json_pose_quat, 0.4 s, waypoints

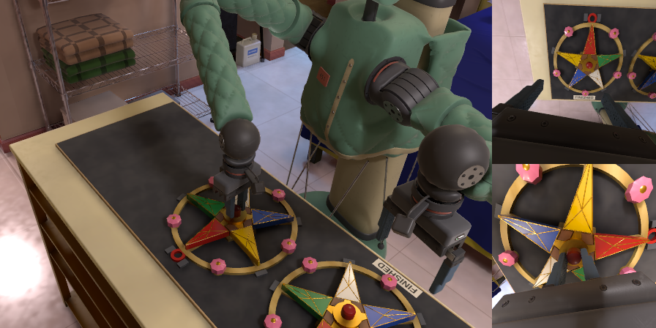R 653 290 66, 0 0 -100, 97 26 0, 27. L 566 699 277, 0 0 -100, 0 -100 0, 110. Camera 1062 968 842, -42 -66 -63, -87 49 6
{"right": {"position": [0.653, 0.290, 0.066], "rotation": [0.002, -0.608, -0.794, 0.000], "gripper": 0.027}, "left": {"position": [0.566, 0.699, 0.277], "rotation": [0.000, -1.000, 0.000, 0.001], "gripper": 0.110}}

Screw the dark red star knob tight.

{"right": {"rotation": [0.002, -0.607, -0.795, 0.000], "gripper": 0.039}, "left": {"rotation": [0.001, -1.000, 0.000, 0.001]}}
